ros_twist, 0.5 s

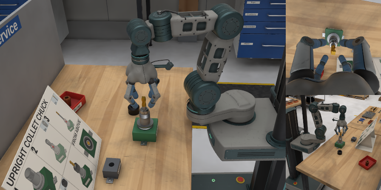R 436 109 170, 0 0 -100, 70 72 0, 61, tips 0 -41 158, 39 0 157, 0 39 157, -38 0 157. Base. Camera 381 1015 834, 5 -81 -58, -100 -2 -5

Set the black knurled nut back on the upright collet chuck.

twist: {linear: {x: 0.025, y: -0.077, z: 0.089}, angular: {x: -0.01, y: 0.00, z: 0.68}}
gripper: {position: 0.063}
thumb: {thumb_x: 0.000, thumb_y: 0.000, thumb_z: 0.000}
index: {index_x: 0.000, index_y: 0.000, index_z: 0.000}
middle: {middle_x: 0.000, middle_y: 0.000, middle_z: 0.000}
ring: {ring_x: 0.000, ring_y: 0.000, ring_z: 0.000}
cmd_vel: {linear: {x: 0.000, y: 0.000}, angular: {z: 0.000}}
